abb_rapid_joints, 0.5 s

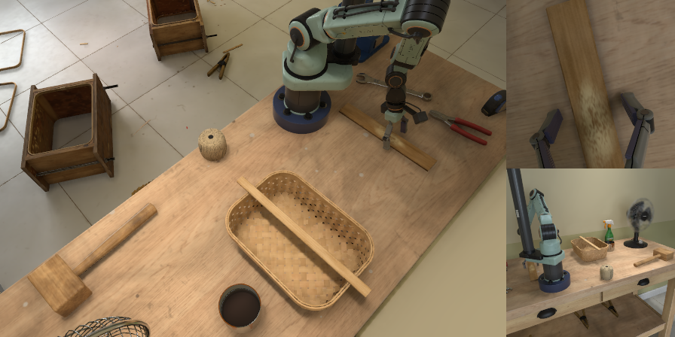R joints -41 53 42 143 41 -22 29, 114 254 18, 21 22 -95, 72 -70 0, 70. Camera 752 -95 854, -54 -4 -84, -2 100 -4
MoveAbsJ [-40.5,52.8,41.9,142.8,40.8,-21.7,29.2], vmax, fine, tool0;
g_MoveTo 70.2;

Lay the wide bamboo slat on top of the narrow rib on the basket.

MoveAbsJ [-40.6,53.0,41.8,142.8,40.9,-21.9,29.3], vmax, fine, tool0;
g_MoveTo 34.6;
